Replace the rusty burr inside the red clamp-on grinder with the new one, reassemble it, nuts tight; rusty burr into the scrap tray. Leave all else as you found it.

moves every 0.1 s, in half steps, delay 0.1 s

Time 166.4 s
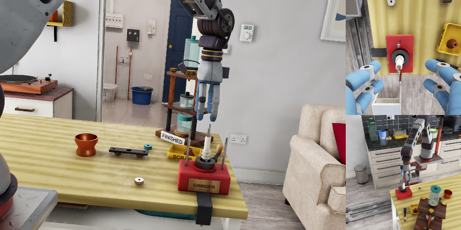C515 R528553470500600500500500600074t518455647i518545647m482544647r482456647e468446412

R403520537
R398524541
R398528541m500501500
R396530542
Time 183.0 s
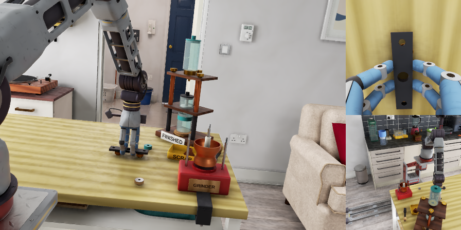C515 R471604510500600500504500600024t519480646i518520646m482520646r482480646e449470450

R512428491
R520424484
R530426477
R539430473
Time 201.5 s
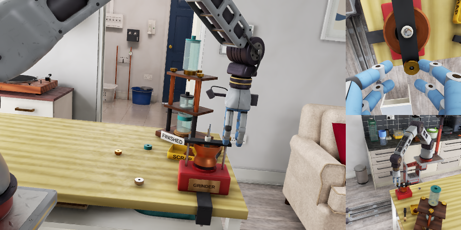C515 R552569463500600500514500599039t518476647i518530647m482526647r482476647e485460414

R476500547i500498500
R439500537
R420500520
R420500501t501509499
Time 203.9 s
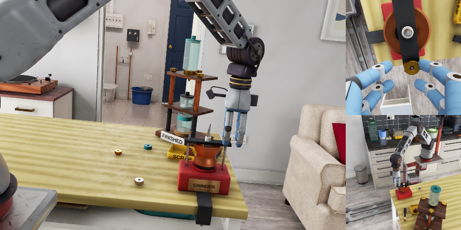C515 R554570463500600500514500599037t518475647i518528647m482524647r482476647e487463415

R476500547i500498500
R439500537
R418500521
R420500501t501509499
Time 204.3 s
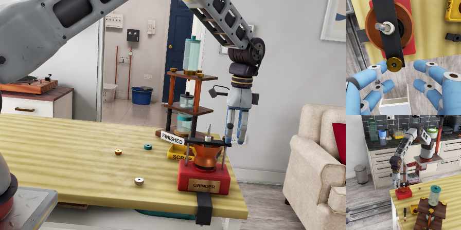C515 R548570470500600500514500599038t518470647i518525646m482524647r482476647e482460418

R437502474t500504500
R479502461t500501500r500508498
R521502452r500503499
R561500463r500501500
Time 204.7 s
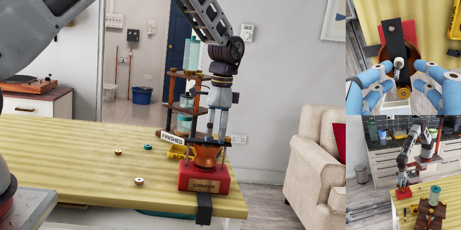C515 R540570465501600500514500599033t518476647i518525646m482525647r482476647e478455415

R580500480r500499500
R579502501m500491498
R562500524
R521502539i500493499m500499500
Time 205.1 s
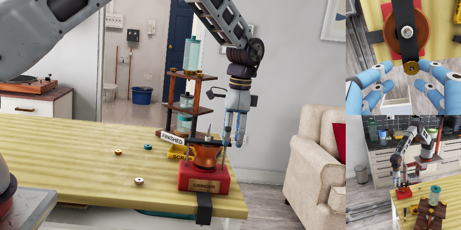C515 R552570463500600500514500599038t518476647i518530647m482525647r482476647e485460414

R477500549i500497500
R439498537i500499500
R418502521
R419502499t501509498
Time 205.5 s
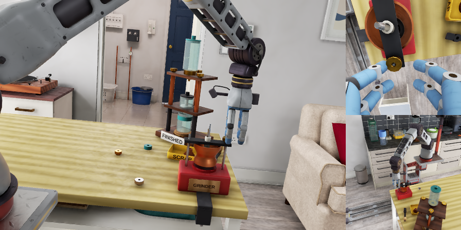C515 R548570470500600500514500599038t518470648i518524647m482524647r482475646e482461418

R437502474
R478500461t500501500r500508499
R522500454r500503500
R561500463r500501500
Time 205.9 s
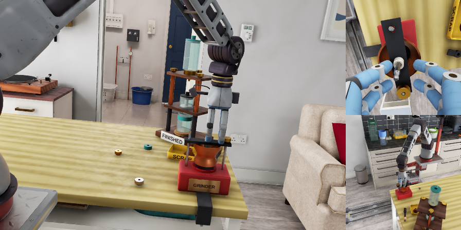C515 R539570467501600500514500599032t518476646i518524647m482524647r482475647e477455416

R577500479t500499500
R563502503m500491498
R537500525m500497499
R514502522i500493499
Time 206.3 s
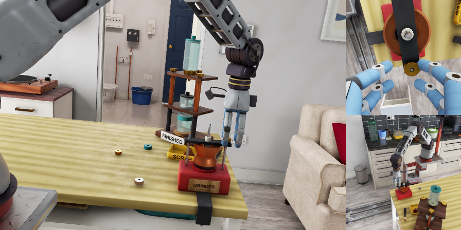C515 R552570463500600500514500599037t518475647i518528647m482524647r482476647e485461415

R502500512i500497499
Ri500499500
hold
Ri500501500
hold
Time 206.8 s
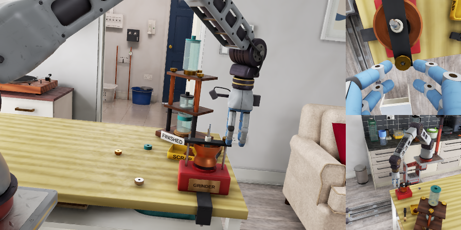C515 R553570466500600500514500599033t518475647i518524647m482524646r482476647e485462416

R499500509
R499500528
R481500535
R444500529t500502500
R431502510t501508499
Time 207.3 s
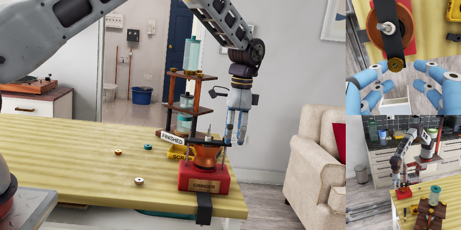C515 R550570470500600500514500599040t518468648i518525646m482524646r482476647e483462418

R453502483t500507499
R474502475t500502500r500507499
R491500482r500506499
R500498494t500499500r500502500
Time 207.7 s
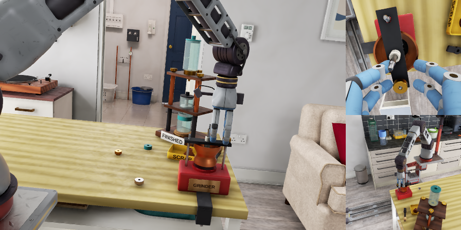C515 R542570467500600500514500599032t518477647i518525646m482524646r482475647e479457416

hold
Rr500499500
R500494500
R500480500
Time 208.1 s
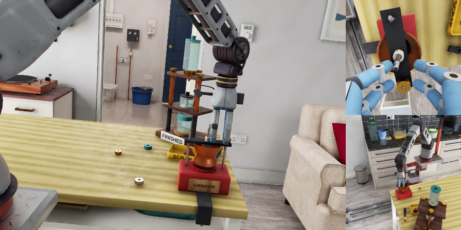C515 R542570467500600500514500599033t518476647i518525646m482524646r482476647e479457416

R498458501
R494440502500498500500
R488434507
R479440512500498500500
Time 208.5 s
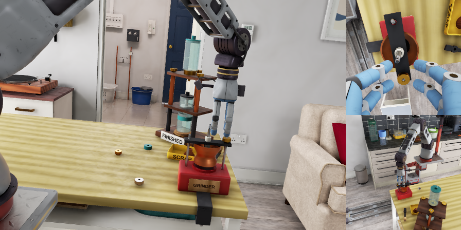C515 R541561467500600500514500599033t518476647i518525646m482524646r482475647e476452414

R470454517500498500500
R459470521
R447488530500496500500
R433506537
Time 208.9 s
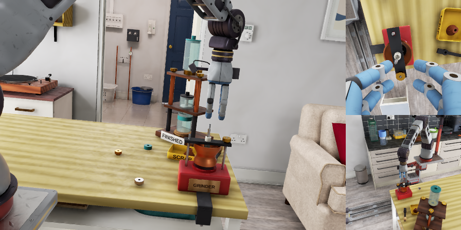C515 R534552471500600500512500599033t518476647i518525646m482524646r482475647e469448414

R423522545501496502500
R415534548
R412538551500496500500
R409540550
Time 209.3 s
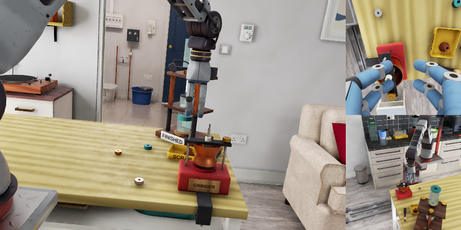C515 R518557481500600500510500600033t518476647i518525646m482524646r482475647e462447419

R409540550500496500500
R409540550
R410540551501496502500
R410540551501496502500
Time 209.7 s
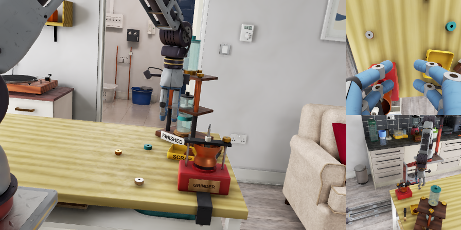C515 R501564490501600500508500600033t518476647i518525646m482524646r482475647e457448424

R412540551
R411540549500496500500
R415546548
R422554543501496502500
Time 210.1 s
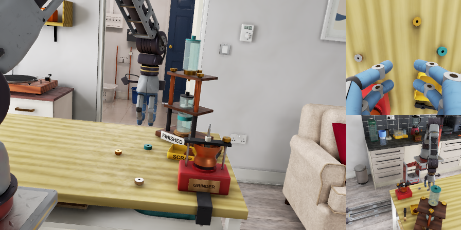C515 R481574502501600499505501600033t518476647i518525646m482524646r482475647e448453435

R436564536
R451572528503498501500
R465574521502498499500
R477568513500496500500
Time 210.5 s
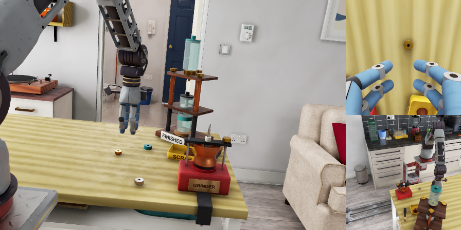C515 R469586508500600500503500600033t518476647i518525646m482524646r482475647e445459442

R488558507
R495546504
R499530503
R500516500
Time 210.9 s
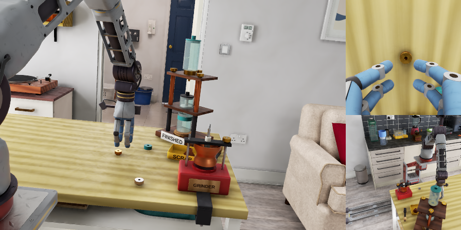C515 R466599510500600499501501600033t518476647i518525646m482524646r482475647e445467448

hold
R500502500
hold
hold
hold
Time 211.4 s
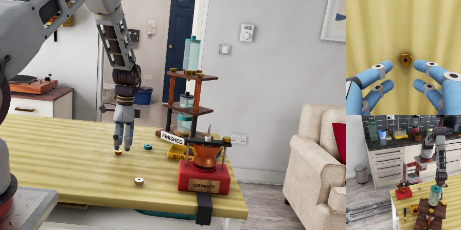C515 R466600510500600500501500600033t518476647i518525646m482524646r482475647e445468449

R501512504
R501524508
R500530506500498500500
R501526502t500502500i500499500m500499500r500502500
R500522500t500505500i500495500m500495500r500505500
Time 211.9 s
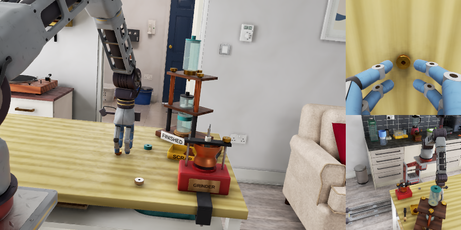C515 R466605511500600500501500600033t518476647i518525646m482524646r482475647e446471451

R500516500t500509500i500492500m500492500r500509500
Rt500511500i500489500m500489500r500511500
Rt500501500i500498500m500498500r500502500
Rt500504497i500492497m500494497r500506497
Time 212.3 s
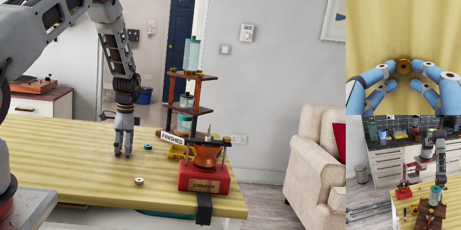C515 R466608511500600500501500600021t518483647i518520647m482518647r482483647e446473452

Rt500508496i500486494m500490495r500510495
Rt500511495i500484493m500487494r500513494
Ri500485494
Rt500512496i500484494m500494498r500506498
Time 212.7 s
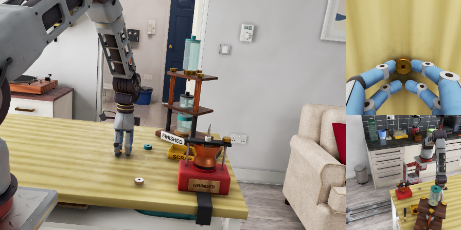C515 R466608511500600500501500600019t518483646i518518646m482507642r482493642e446473452

hold
hold
R500490500
R500478500
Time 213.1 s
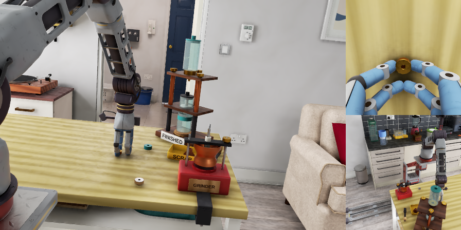C515 R466608511500600500501500600019t518483646i518518646m482506642r482494642e446472452

R502458499
R505444496500498500500
R511430490500494500500
R520426484500494500500
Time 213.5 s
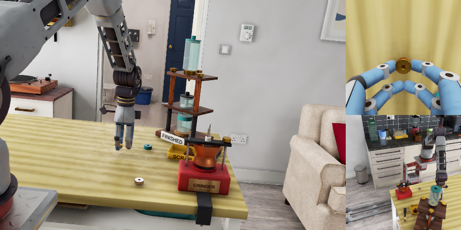C515 R466600511500600500500500600019t518483646i518518646m482506642r482494642e445468449

R530428478500494500500
R539434471500494500500
R547444466500494500500
R553452460498494501500
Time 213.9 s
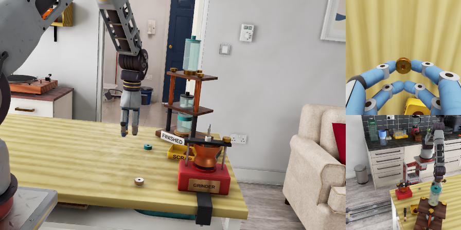C515 R473584505500600500495500600019t518483646i518518646m482506642r482494642e447456438

R559462457498494501500
R560466455500492500500
R562470454499492498500
R562470454499492498500
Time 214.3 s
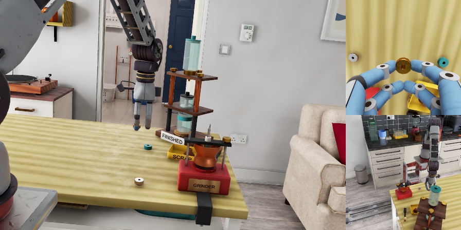C515 R484577498500600500491500600019t518483646i518518646m482506642r482494642e451452433

R562470454500492500500
R562470454500492500500
R560470455498494501500
R560470455497494499500
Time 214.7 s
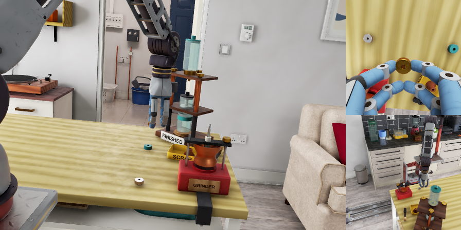C515 R498570487500600500484500599019t518483646i518518646m482506642r482494642e457448423

R562470454499492498500
R562472454500492500500
R562470454500492500500
R558472456500494500500
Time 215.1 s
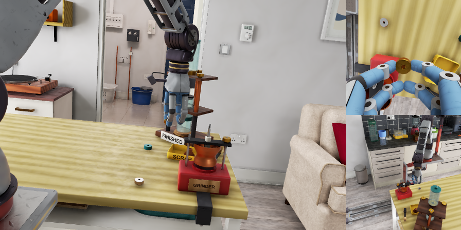C515 R511564478500600500479500598019t518483646i518518646m482506642r482494642e462445417

R552478462499494498500
R546486469497494499500
R534500475498494501500
R525514480500494500500
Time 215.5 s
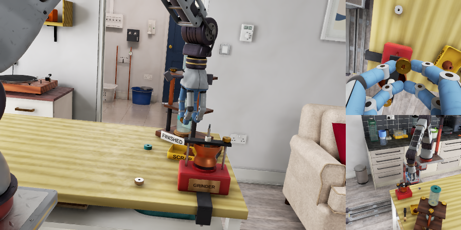C515 R521559470500600500474500597019t518483646i518518646m482506642r482494642e465445413

R516524490
R509526495499496498500
R503522497
R500512500
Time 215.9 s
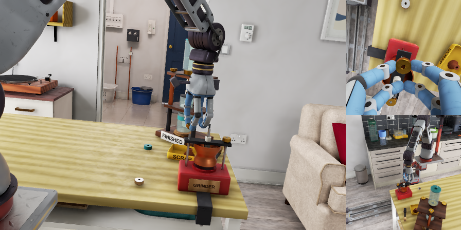C515 R524564468500600500472500596019t518483646i518518646m482506642r482494642e467447414

hold
hold
hold
R499500498
R499504498
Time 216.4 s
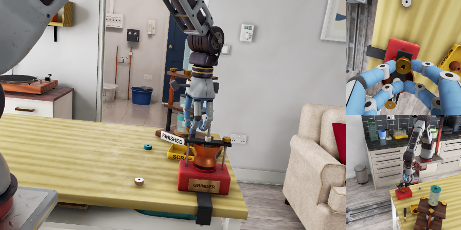C515 R524565468501600500471500596019t518483646i518518646m482506642r482494642e468447414

R500506500
R500510500501500502500
R500510500
R502510499
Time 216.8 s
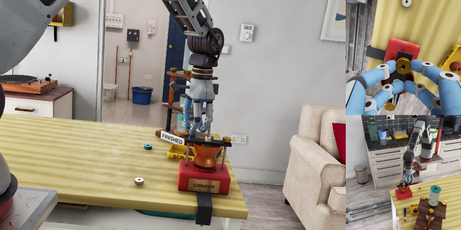C515 R524567468500600500471500596019t518483646i518518646m482506642r482494642e469448414

R500510500
R500510500
R500512500
R500510500
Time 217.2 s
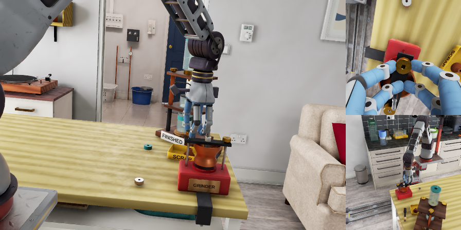C515 R524569468500600500471500596019t518483646i518518646m482506642r482494642e469449415

R500508500
hold
hold
R500500500
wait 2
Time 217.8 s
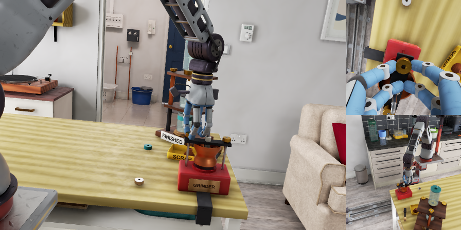C515 R524570468500600500471500596019t518484646i518518646m482506642r482494642e470449415

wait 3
R499500498500512500500
R501500496500524500500
R501500496500530500500
R501500496500530500500
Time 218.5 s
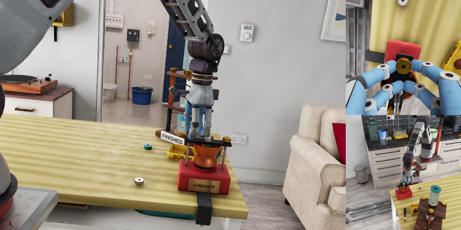C515 R524570467500600500484500599019t518483646i518518646m482506642r482494642e469449415

R501500496500530500500
R501502496500530500500t500509497i500488496m500497499r500504499
R500502494500530500500t500503499i500496499m500499500r500501500
R501500496500528500500t500499500i500501500m500501500r500499500
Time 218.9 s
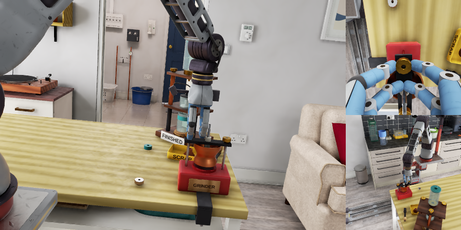C515 R524570466500600500506500600019t518483646i518519646m482507643r482494643e469449415

R501500497500518500500
Rt500499500m500501500r500499500
R502500499t500499500i500501500m500501500r500499500
R504500499t500497500i500503500m500503500r500497500
